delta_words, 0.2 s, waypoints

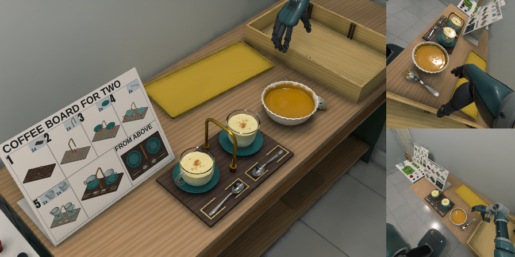R 326 906 1261, 22 98 4, -76 19 -63, 96, tips 15 -12 123, 21 106 124, 4 106 125, -13 107 122, -28 104 102. Base. Camera 1090, 0 72 69, 100 1 0

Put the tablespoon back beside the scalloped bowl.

done
